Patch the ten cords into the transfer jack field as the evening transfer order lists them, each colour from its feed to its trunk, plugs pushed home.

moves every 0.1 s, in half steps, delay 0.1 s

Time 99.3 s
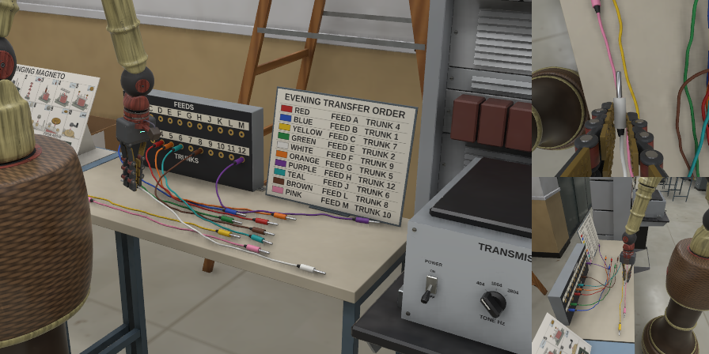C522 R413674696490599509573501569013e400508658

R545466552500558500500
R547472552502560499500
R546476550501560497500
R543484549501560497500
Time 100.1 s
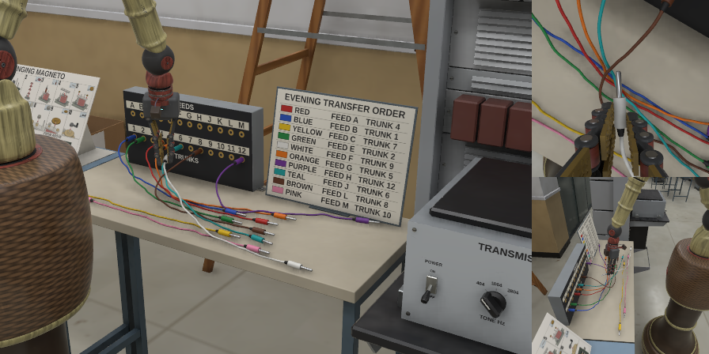C522 R432666717500599514600500494013e403506665

R547498553501558497500
R548502555499550498500
R548510555499540498500
R541520550501524497500
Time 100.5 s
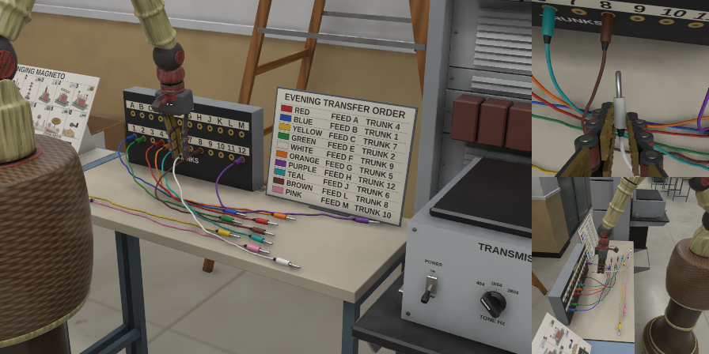C522 R441667729507599512590500456013e406511670

R532528538502512499500
R521524523
R511516510
R503506501
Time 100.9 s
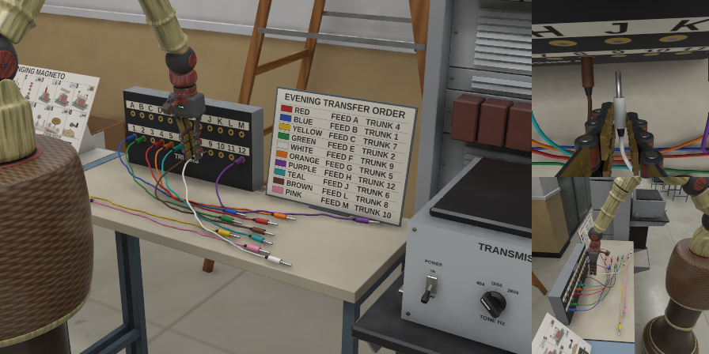C522 R449672738508599511584499446013e409519676

hold
hold
hold
hold
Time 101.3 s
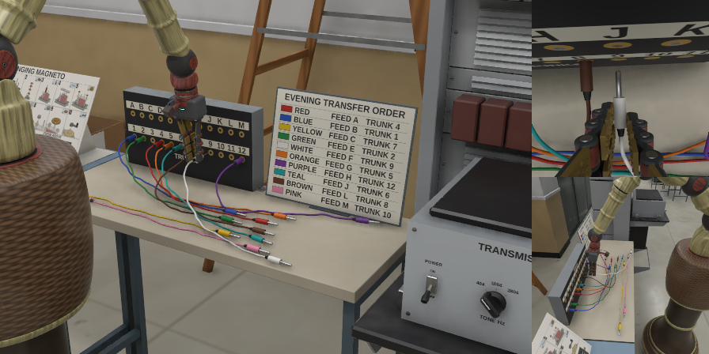C522 R449673738509599512584499446013e409520676

hold
R501496497
R502496499
R504496500
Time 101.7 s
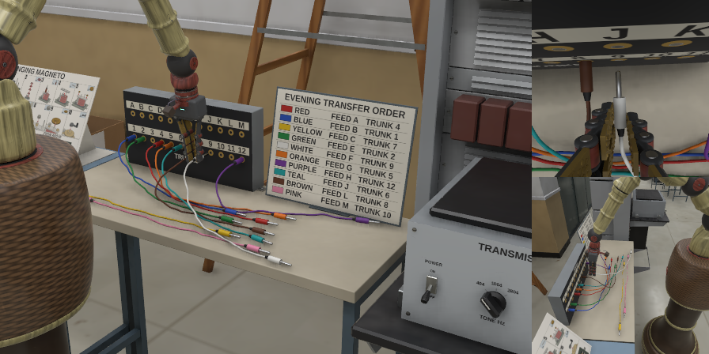C522 R449673738508599512584499446013e409521676

R506498504
R508498509
R511496515
R514494518
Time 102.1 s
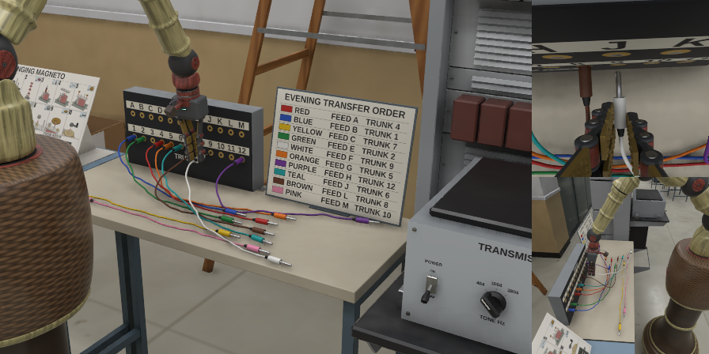C522 R450673740508599512584499446013e410522677

R515496520
R516494521
R517492523
R519490529504502498500
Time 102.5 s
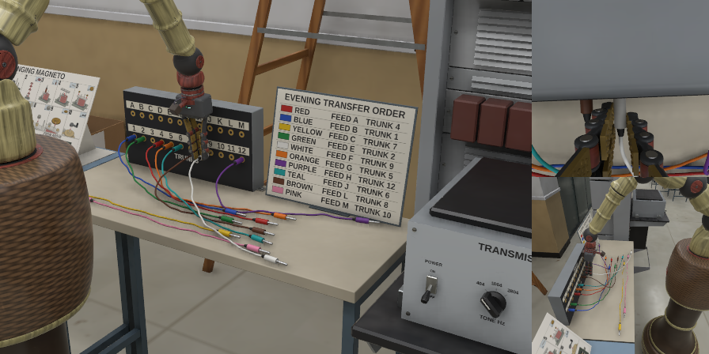C522 R453673744508599511584499446013e411524678

R519490529
R521490528
R516490521
R509490511
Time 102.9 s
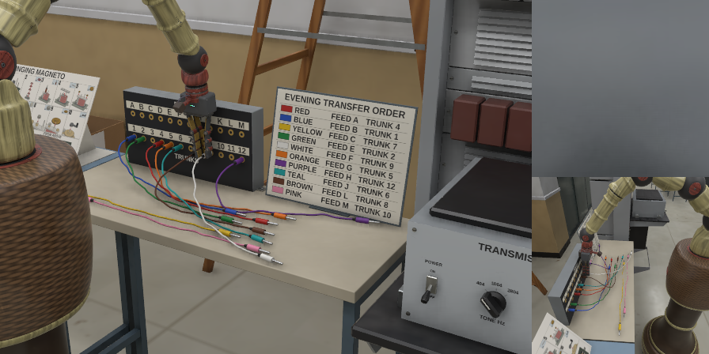C522 R455673747507599510584499446013e412527680

R508492508
R503494501504500498500
R500494496
R499496494
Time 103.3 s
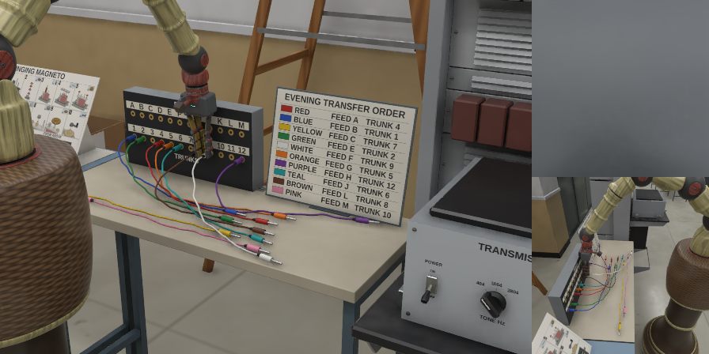C522 R455673747507599511584500446013e412527680

hold
hold
R500494496500500500510
hold
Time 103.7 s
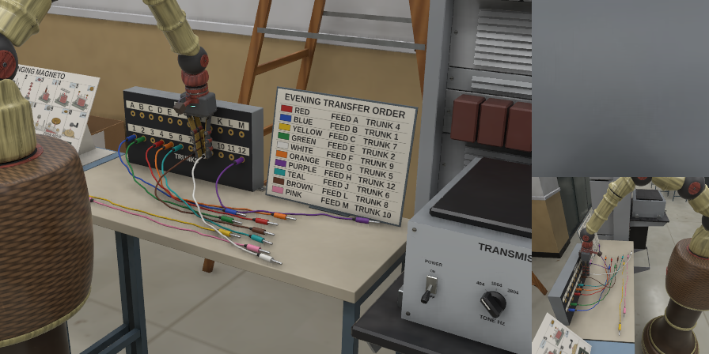C522 R455674747508599511584500446013e412526679

hold
hold
hold
R498496496
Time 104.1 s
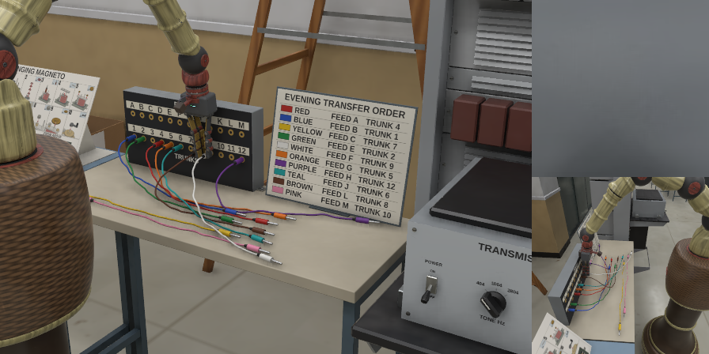C522 R455673747507599511584500446016e412526679

hold
hold
R498492496
R497480493
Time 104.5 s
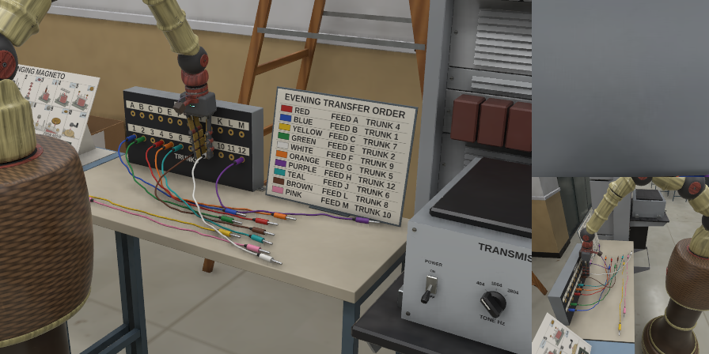C522 R455673747507599511584500446023e412526679

R484468488500498500500
R464460483500492500500
R437464482500480500500
R413476486500466500500
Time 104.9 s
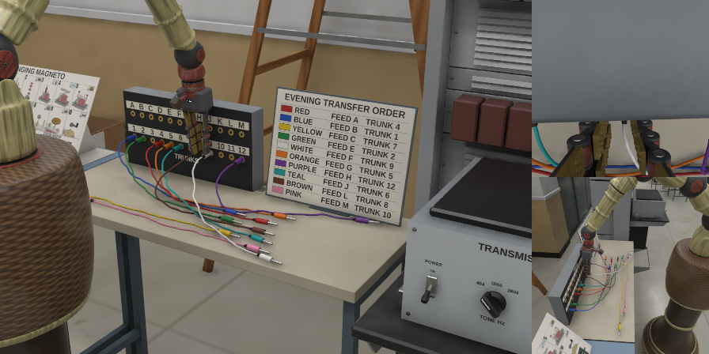C522 R451669745507599511585500448023e409521677

R395490489500456500500
R389498492500448500500
R387498491501446502500
R389498492501444502500
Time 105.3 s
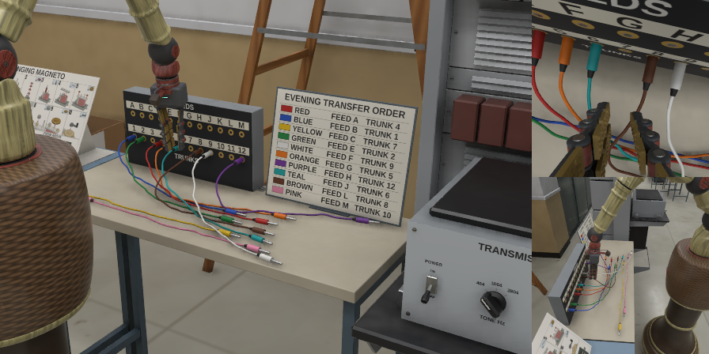C522 R431666744505599513597499474023e399514677

R389498490499444503500
R387496491499444503500
R385496492501444502500
R385498492501444502500
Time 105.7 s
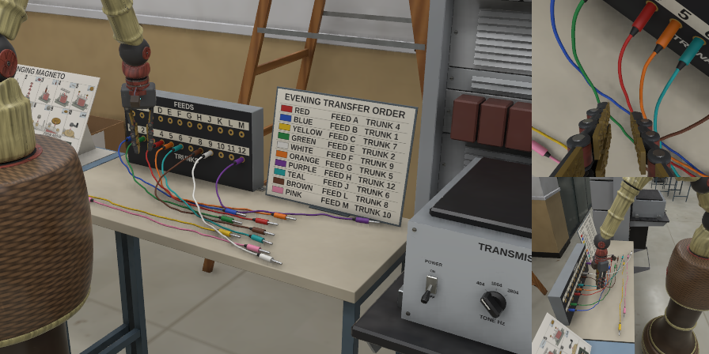C522 R408666743499599514599499513023e389511677

R388498493501444502500
R388498493499444503500
R388502493499444503500
R388506493501444502500
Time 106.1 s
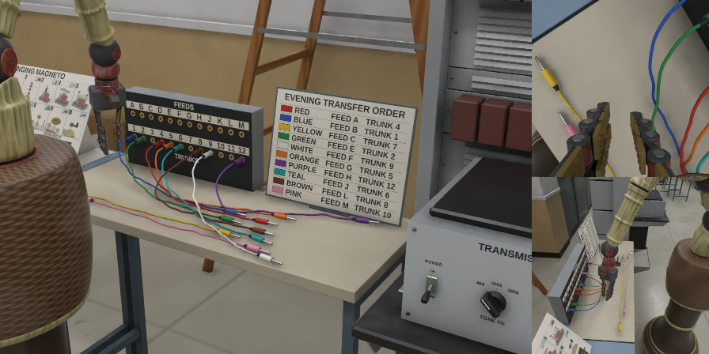C522 R385666742494599512586499550023e377509678

R389512492501448502500
R392516493501454502500
R407518493499464503500
R432512495499478503500
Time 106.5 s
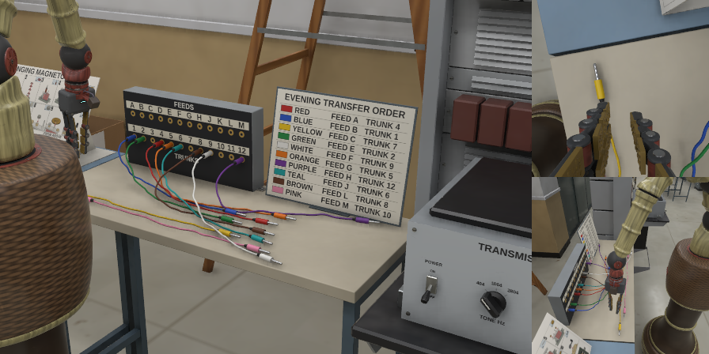C522 R362669741491599509563499578023e365511680

R462504497501490502500
hold
hold
hold
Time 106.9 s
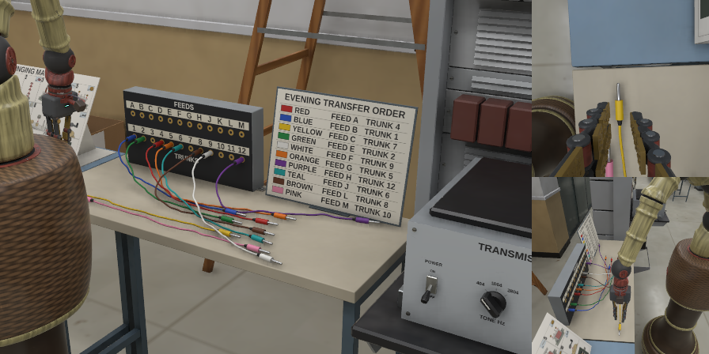C522 R352672741489599508554499584023e360513682

hold
hold
hold
R502508495
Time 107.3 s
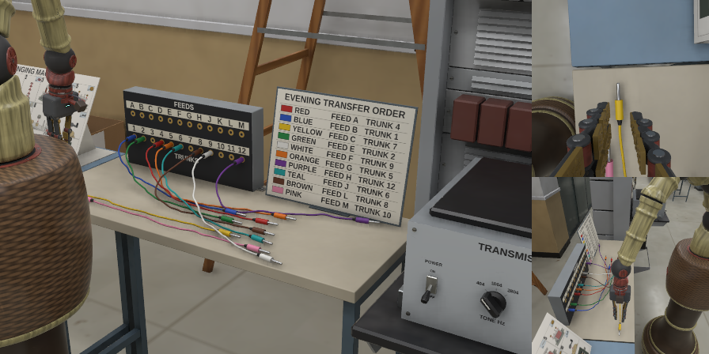C522 R353672741489599508554499584023e360513682

R508522492498500501500
R512546488497500503500
R516560486497500503500
R515570485
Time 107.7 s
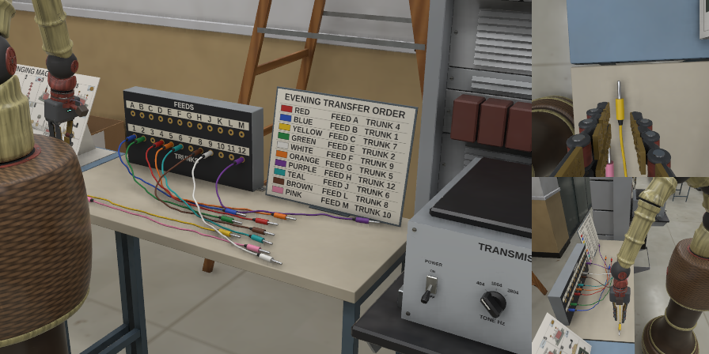C522 R354677740488599507554501584023e361517684

R512566488498500501500
R505556491
R500544496
R498526496
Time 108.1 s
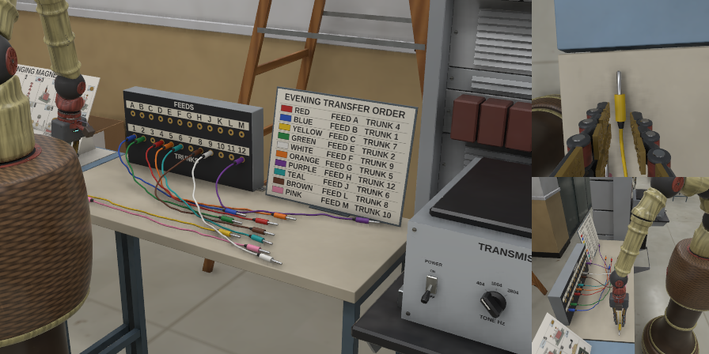C522 R356691738487599504554504584023e363528689

R498514496
hold
hold
hold
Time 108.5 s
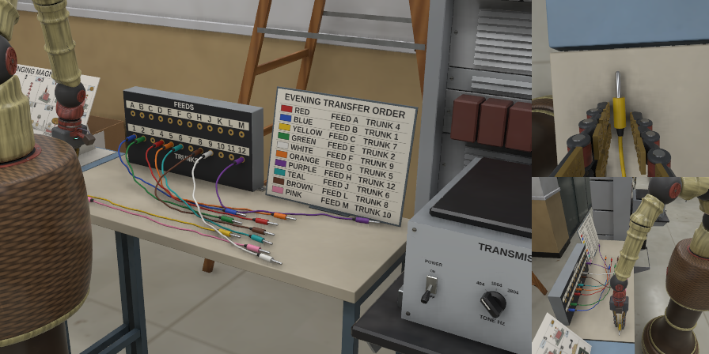C522 R356695738487599505554503584023e363531691

R500498496501500502477
R501500497
hold
R499498498
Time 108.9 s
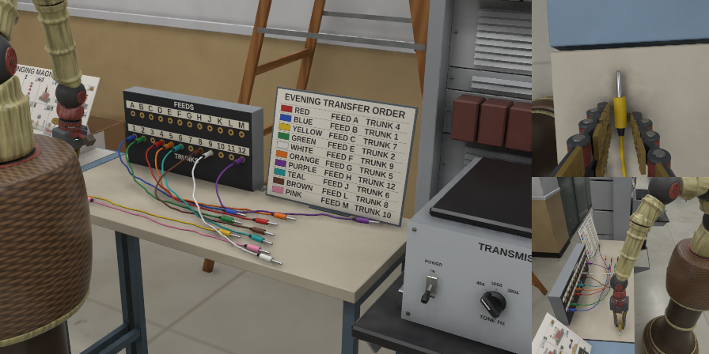C522 R356695738486599505554504584023e363532691

R499498498
hold
hold
R501494497
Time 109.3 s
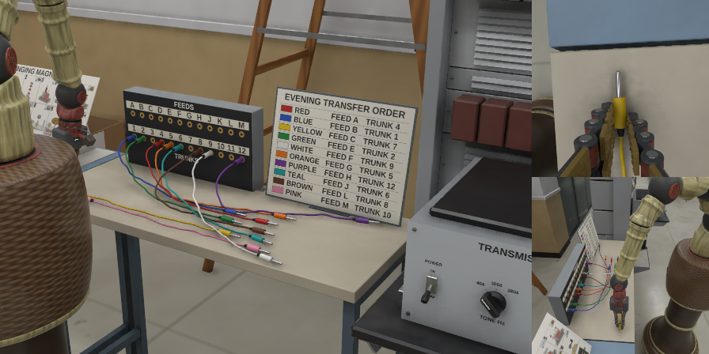C522 R356696738486599505554504584013e363532691

R503484497
R505468498500502500500
R514440496500506500500
R523414497500514500500
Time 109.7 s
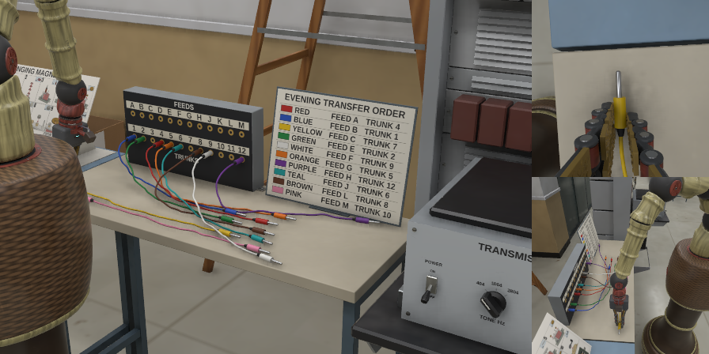C522 R357692739486599505555503584013e364530690

R539398500499524498500
R553398501499534498500
R568418505499544498500
R579442507499552498500
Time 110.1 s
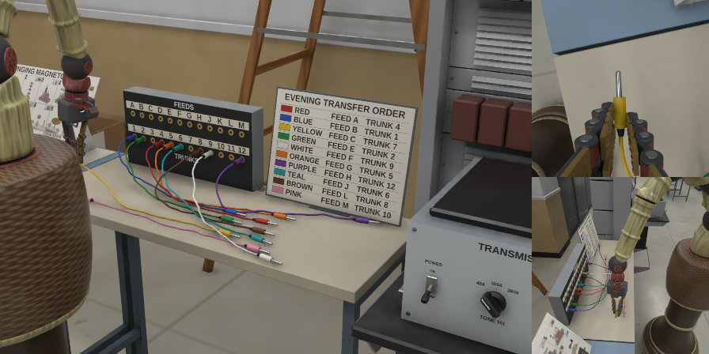C522 R365673739488599508569502572013e367515682

R586466508499558498500
R588480507499560498500
R589490504501560497500
R588494505501560497500
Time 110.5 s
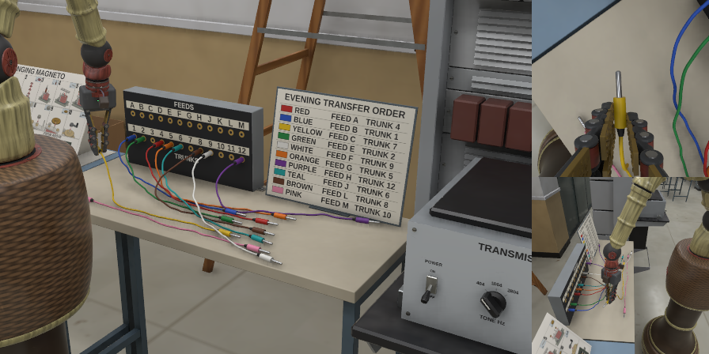C522 R383667741492599512592503538013e375509678

R588496505501560497500
R588496507500560496500
R588496507500558496500
R588496507500558496500
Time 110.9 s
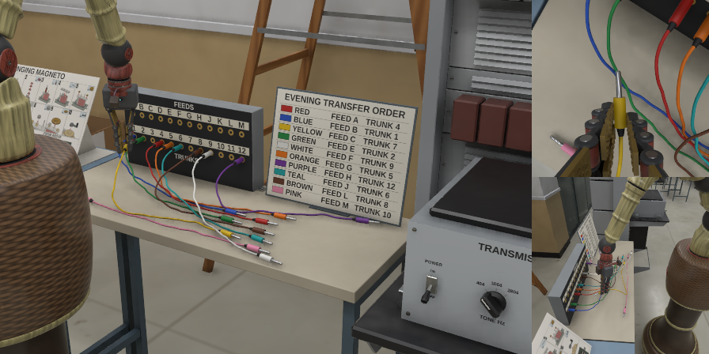C522 R401666742499599514600501497013e383510677

R588496507501558497500
R591498508499558498500
R594502509499550498500
R591508513501538497500
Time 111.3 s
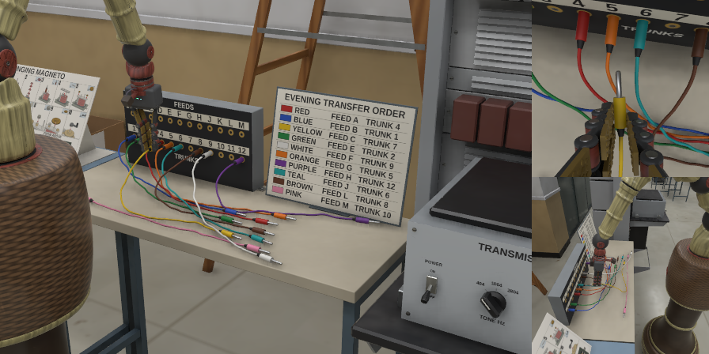C522 R419667744505599513591501458013e391512678

R572522514501522497500
R550528515
R525526513
R511516510501500497500
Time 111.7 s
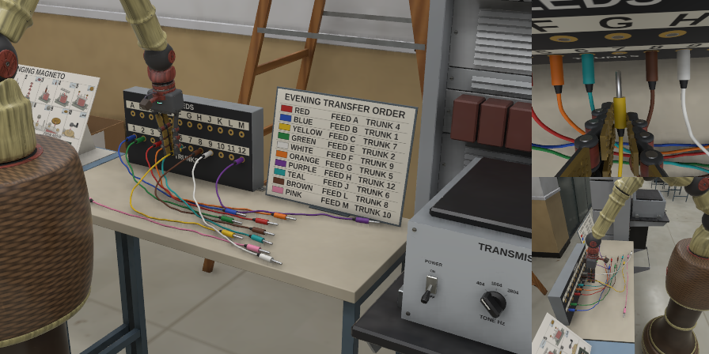C522 R433672747507599511584500446013e399519680

R502506504
hold
hold
hold
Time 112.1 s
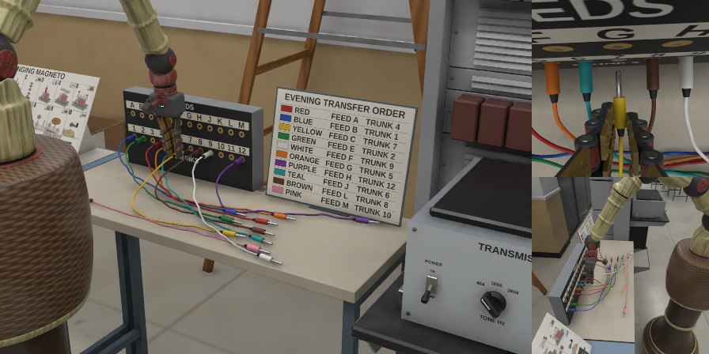C522 R433674749509599512584499446013e400522682

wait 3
R501496497
R501496497
hold
hold
R500496500501500502500
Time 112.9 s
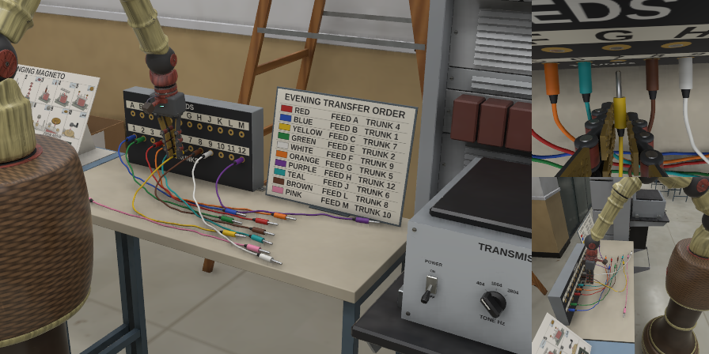C522 R434674749508599512584499446013e400522682

R503496501
R506494504499500503500
R507494506
R510496513
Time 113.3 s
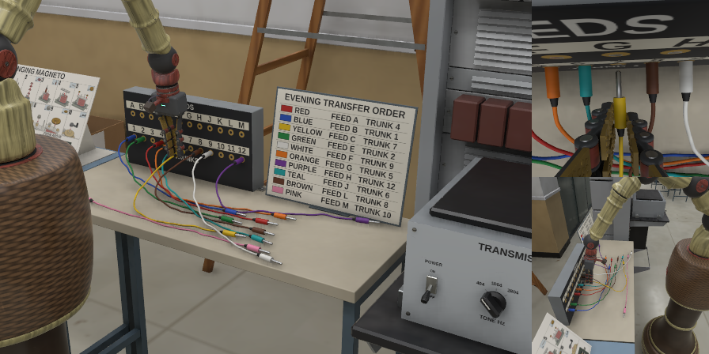C522 R434673750507599511584500446013e400523682

R513496519
R517494523
R520492531
R527492541505502498500
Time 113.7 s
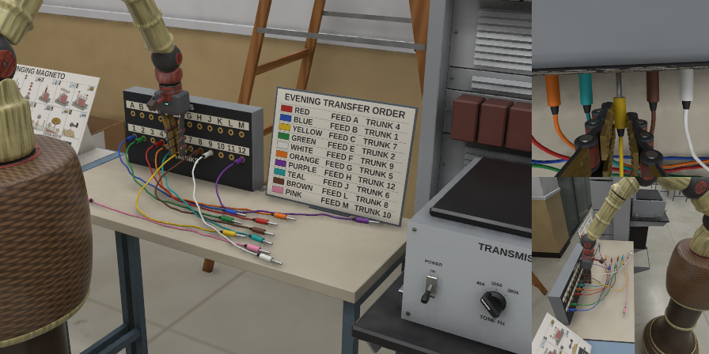C522 R436673753507599511584500446013e401525683

R523494533505500498500
R518490527
R520488531
R513490519
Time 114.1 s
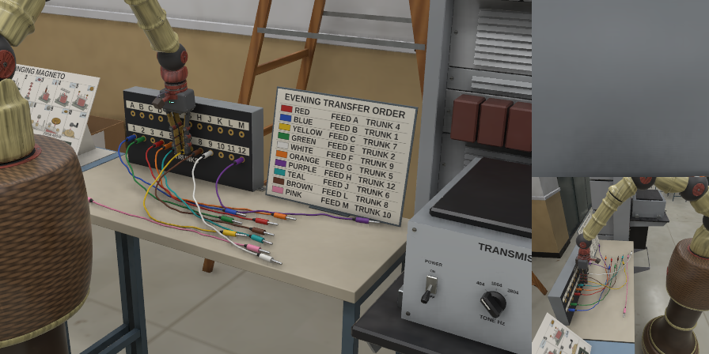C522 R439673757506599510584500446013e403528685

R505490507
R503492501504500498500
R498494495
R497494493
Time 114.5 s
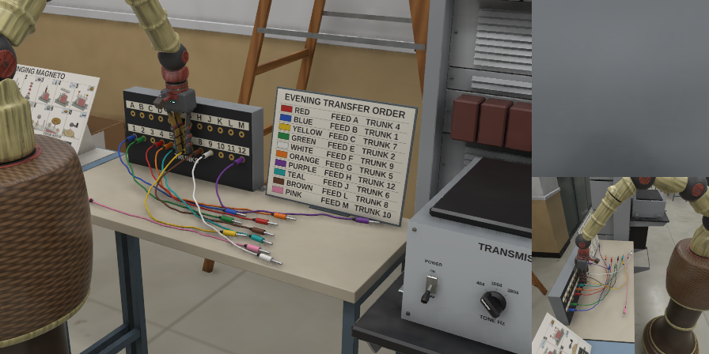C522 R439674757506599510584500446013e403529685

hold
hold
R498494495500500500510
R498494495500500500509
hold
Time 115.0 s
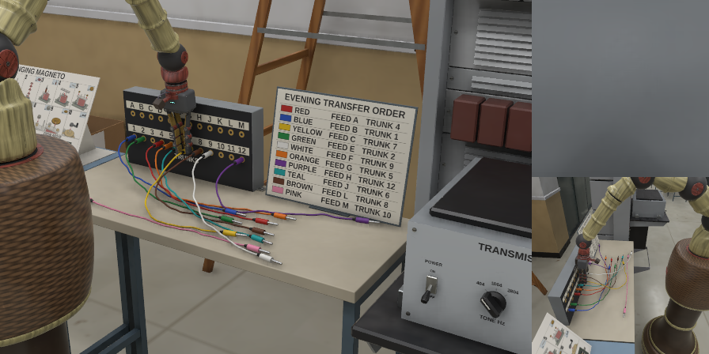C522 R439674757507599511584500446013e402527685

hold
hold
hold
hold
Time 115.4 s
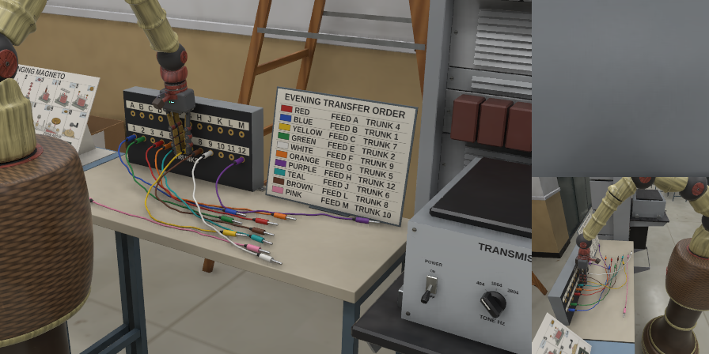C522 R439673757507599511584500446022e402527685

hold
R500490496
R496480491
R486468482500496500500
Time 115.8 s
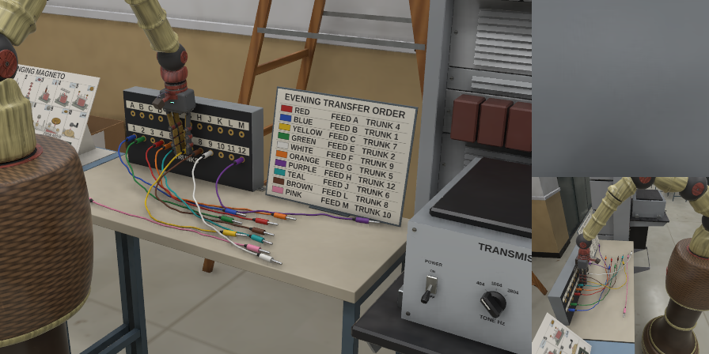C522 R439673757507599511584500446022e402527684

R470460472500490500500
R453464464500478500500
R438476459500466500500
R429490457500456500500
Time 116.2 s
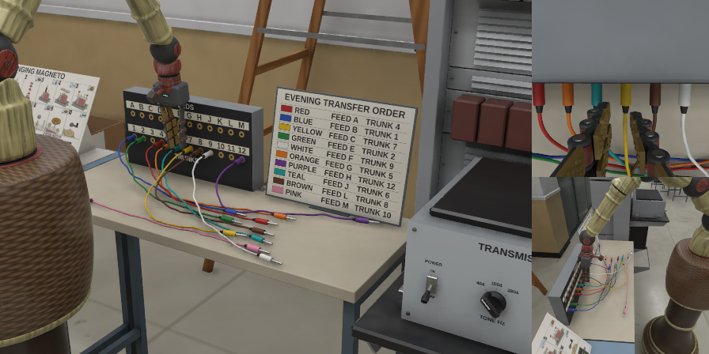C522 R434667753506599512588500452022e399519681

R428496460500452500500
R430498459498450501500
R432498460499450503500
R430498459499448503500
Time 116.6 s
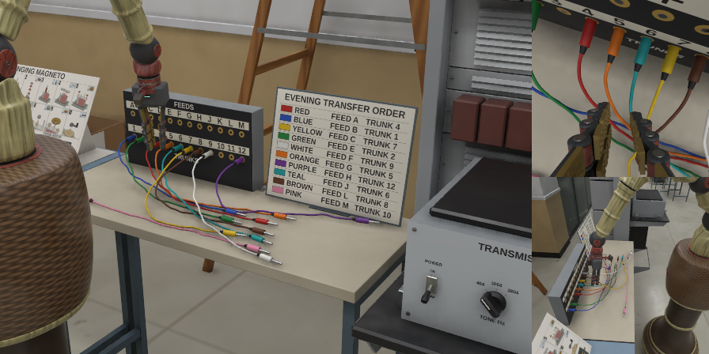C522 R419666745503599513599499483022e393513678

R430496459501448502500
R430496459501448502500
R430496461501450502500
R430500459498450501500
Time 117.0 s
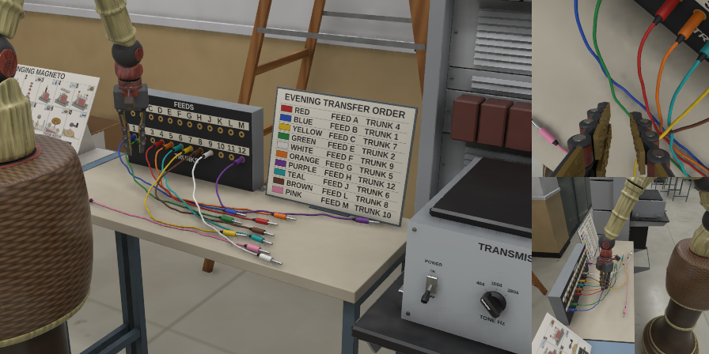C522 R404666738498599514598500519022e387509675

R430502461498448501500
R428508462501448502500
R428514462501450502500
R430520459501452502500
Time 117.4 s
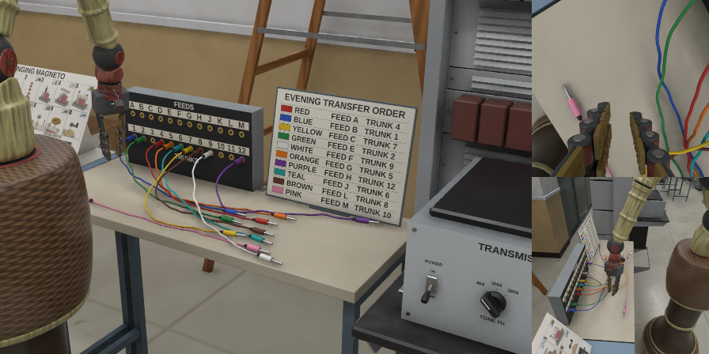C522 R390667730493599512585499553022e381507673

R432520460501456502500
R441520465501466502500
R456512474500480500500
R473506483498490501500
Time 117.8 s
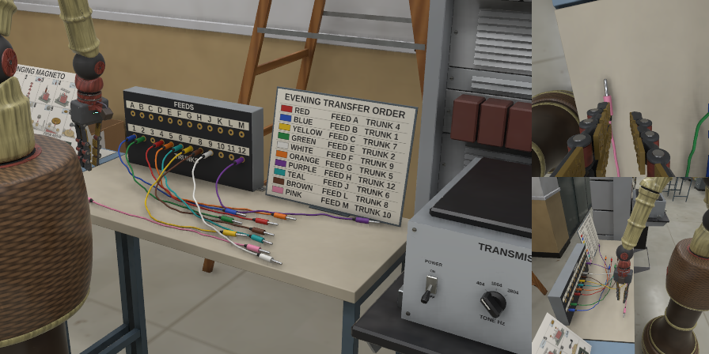C522 R376672723490599509565499576022e374509673

R490500491
hold
R501498497501500502500
hold
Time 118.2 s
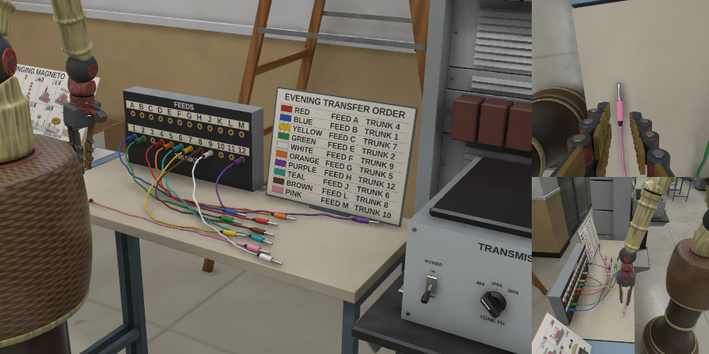C522 R372673722490599508562500579022e372509673

hold
R502506495
R507520490
R513540485498500501500
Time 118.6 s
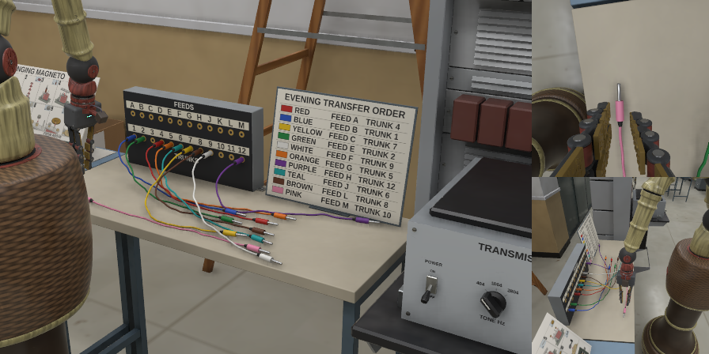C522 R372674722489599508562500579022e373510673

R517556484499502503500
R515564485499502503500
R511564486499500503500
R503552492
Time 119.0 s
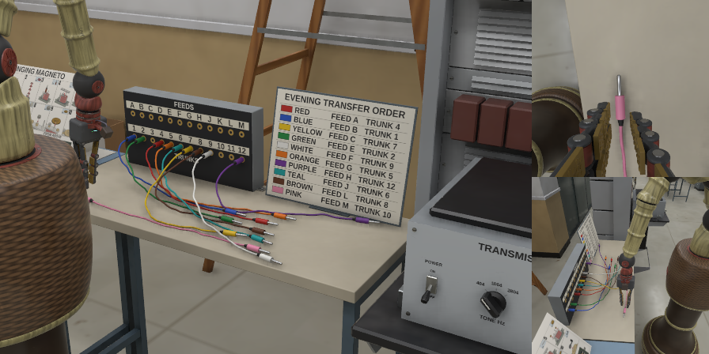C522 R375685719488599507562502578022e376519677

R499540494500500500500
R497522499
R498512496
hold
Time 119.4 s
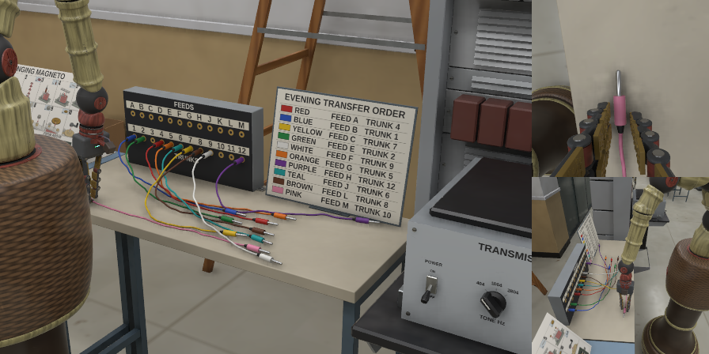C522 R376694718487599506562503578022e377527680

R500498496
hold
hold
R499498498500500500478
